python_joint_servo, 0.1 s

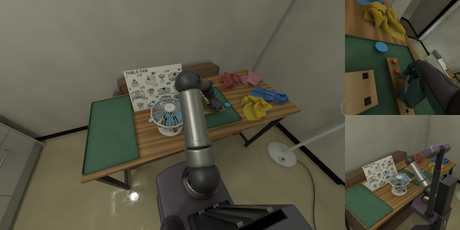R joints 8 58 -34 77 -10 61 110, 469 -354 26, -2 -2 -100, -71 -71 4, 3, tips 18 33 106, 19 59 108, 7 44 69, -10 40 61, -21 40 55. Torso joints 628. Base. Camera 15 130 707, 59 -18 -79, -30 -95 0
arm.servo_j([0.131, 1.013, -0.600, 1.348, -0.176, 1.068, 1.928])
arm.gripper.move(0.003)
arm.move_thumb(0.018, 0.033, 0.106)
arm.move_index(0.019, 0.059, 0.108)
arm.move_middle(0.007, 0.044, 0.069)
arm.move_ring(-0.010, 0.040, 0.061)
arm.move_little(-0.021, 0.040, 0.055)
torso.move(0.628)
base.move(0.000, 0.000, 0.000)

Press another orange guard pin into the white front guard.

arm.servo_j([0.091, 0.928, -0.619, 1.381, -0.200, 1.106, 1.894])
arm.gripper.move(0.000)
arm.move_thumb(0.019, 0.040, 0.103)
arm.move_index(0.020, 0.050, 0.104)
arm.move_middle(0.007, 0.044, 0.066)
arm.move_ring(-0.010, 0.040, 0.058)
arm.move_little(-0.021, 0.041, 0.054)
